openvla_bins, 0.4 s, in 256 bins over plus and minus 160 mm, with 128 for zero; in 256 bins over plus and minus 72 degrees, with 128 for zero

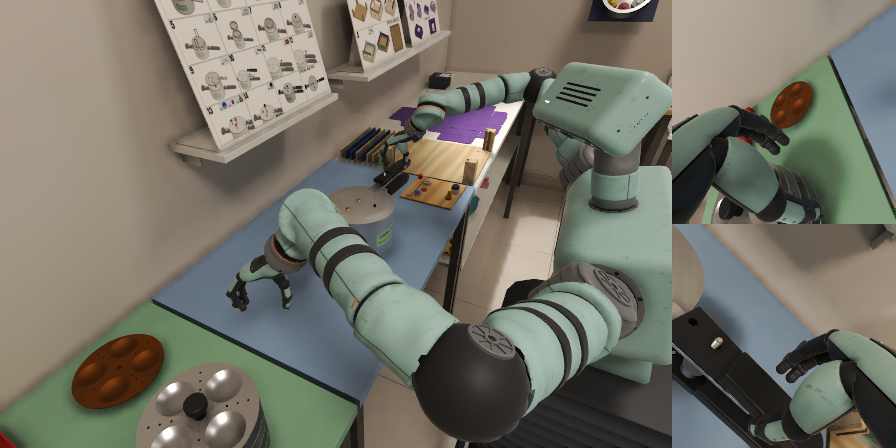R 180 -183 1177, 5 83 55, -81 -29 51, 48, tips 13 9 105, 18 69 106, 3 70 105. L -120 132 651, 5 83 56, 99 2 -12, 59, tips 12 -4 104, 18 -75 105, 3 -76 105. Base. Camera 685, -5 -83 -56

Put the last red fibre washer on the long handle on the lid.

127 110 116 128 128 128 155 128 128 128 128 128 128 128 128 128 128 128 128 128 128 128 188 128 128 128 128 128 128 128 128 128 128 128 128
